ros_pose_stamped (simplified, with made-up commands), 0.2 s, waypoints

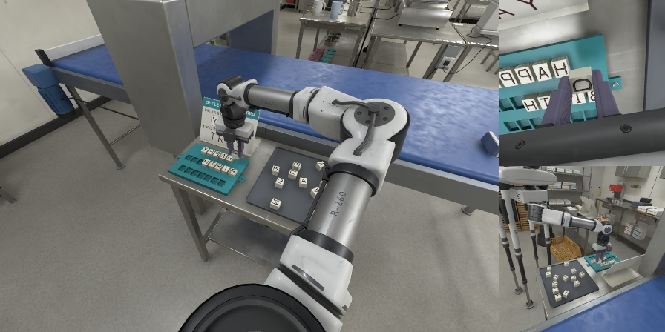R 789 66 73, 1 1 -100, -38 -93 -1, 25. Base. Head 2 46. Camera 251 2 559, 70 2 -72, 3 -100 0
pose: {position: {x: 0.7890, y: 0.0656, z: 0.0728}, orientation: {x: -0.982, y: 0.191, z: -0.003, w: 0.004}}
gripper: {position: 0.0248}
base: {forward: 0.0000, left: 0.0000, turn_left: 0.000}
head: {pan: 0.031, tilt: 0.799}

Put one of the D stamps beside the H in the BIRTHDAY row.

pose: {position: {x: 0.7859, y: 0.1048, z: 0.0732}, orientation: {x: -0.999, y: -0.034, z: -0.005, w: 0.005}}
gripper: {position: 0.0000}
base: {forward: -0.0001, left: -0.0002, turn_left: 0.000}
